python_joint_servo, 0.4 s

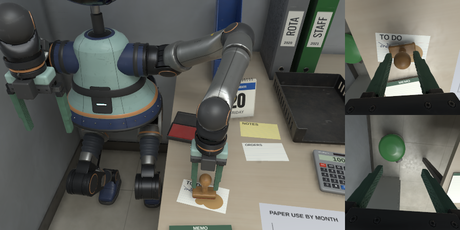R joints 134 -15 -135 28 -23 107 -145, 483 6 228, 0 0 -100, 0 100 0, 80. L joints -41 135 33 84 125 -79 15, 475 361 48, -1 0 -100, 6 100 0, 43. Torso joints 91. Camera 937 313 636, -78 -6 -62, -8 100 0
right.servo_j([2.342, -0.267, -2.358, 0.481, -0.405, 1.875, -2.528])
right.gripper.move(0.080)
left.servo_j([-0.714, 2.351, 0.582, 1.460, 2.179, -1.385, 0.256])
left.gripper.move(0.043)
torso.move(0.091)

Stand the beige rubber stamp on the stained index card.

right.servo_j([2.343, -0.267, -2.358, 0.482, -0.405, 1.875, -2.528])
left.servo_j([-0.702, 2.355, 0.587, 1.450, 2.186, -1.404, 0.252])
left.gripper.move(0.080)
